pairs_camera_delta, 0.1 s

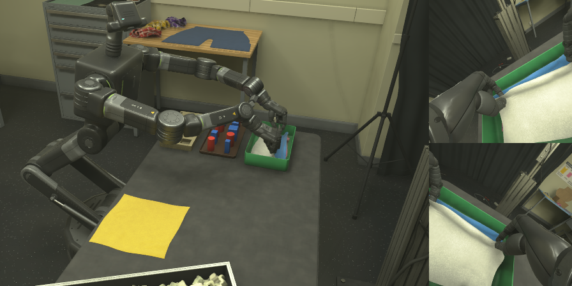R 240 30 1670, 16 81 57, 96 1 -28, 0, tips 13 41 125, 16 53 126, 6 45 63, -10 43 56, -22 42 51. L 288 -60 1827, 10 93 36, -96 0 29, 0, tips 16 -41 122, 17 -56 123, 7 -45 63, -10 -43 56, -22 -42 51. Base. Camera 932, 4 -86 -51

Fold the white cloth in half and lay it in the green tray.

R: position x=+9 y=+7 z=+1 rotation rx=-0.2 ry=+0.3 rz=-0.6 grip=+1 thumb thumb_x=+3 thumb_y=+18 thumb_z=-6 index index_x=+3 index_y=-17 index_z=-7 middle middle_x=+0 middle_y=+0 middle_z=+1 ring ring_x=+0 ring_y=+0 ring_z=+0 little little_x=+1 little_y=-1 little_z=+0 | L: position x=+9 y=+6 z=+1 rotation rx=-0.2 ry=+0.4 rz=-0.8 thumb thumb_x=+0 thumb_y=-6 thumb_z=-2 index index_x=+1 index_y=+6 index_z=-2 middle middle_x=+0 middle_y=+0 middle_z=+0 ring ring_x=-1 ring_y=+0 ring_z=+1 little little_x=+0 little_y=+0 little_z=+0 | base forward=+0 left=+0 turn_left=+0.0
